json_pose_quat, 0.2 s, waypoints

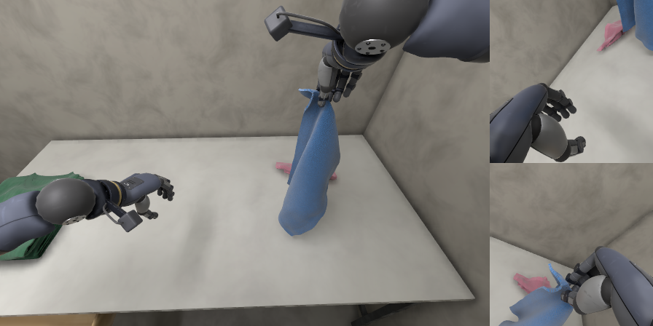R 525 -156 1290, 23 -7 -97, 94 -26 24, 0, tips 15 35 125, 21 51 126, 2 48 126, -13 47 122, -27 49 110. L 440 215 1033, 12 -6 -99, -90 42 -13, 39, tips 15 -20 124, 21 -74 125, 4 -74 125, -13 -75 122, -28 -78 109. Base. Head 0 45. Camera 132 0 1494, 71 0 -71, 0 -100 0
{"right": {"position": [0.525, -0.156, 1.290], "rotation": [0.098, 0.789, 0.602, 0.072], "gripper": 0.000, "thumb": [0.015, 0.035, 0.125], "index": [0.021, 0.051, 0.126], "middle": [0.002, 0.048, 0.126], "ring": [-0.013, 0.047, 0.122], "little": [-0.027, 0.049, 0.110]}, "left": {"position": [0.440, 0.215, 1.033], "rotation": [0.037, -0.536, 0.841, -0.056], "gripper": 0.039, "thumb": [0.015, -0.020, 0.124], "index": [0.021, -0.074, 0.125], "middle": [0.004, -0.074, 0.125], "ring": [-0.013, -0.075, 0.122], "little": [-0.028, -0.078, 0.109]}, "base": [0.000, 0.000, 0.000], "head": [-0.001, 0.785]}

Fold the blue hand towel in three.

{"right": {"position": [0.522, -0.122, 1.303], "rotation": [0.099, 0.784, 0.608, 0.077], "thumb": [0.019, 0.069, 0.109], "index": [0.019, 0.032, 0.116], "middle": [0.005, 0.038, 0.121], "ring": [-0.013, 0.046, 0.122], "little": [-0.028, 0.050, 0.110]}, "left": {"position": [0.439, 0.215, 1.033], "gripper": 0.040, "index": [0.021, -0.075, 0.125], "ring": [-0.013, -0.076, 0.122], "little": [-0.028, -0.077, 0.109]}}
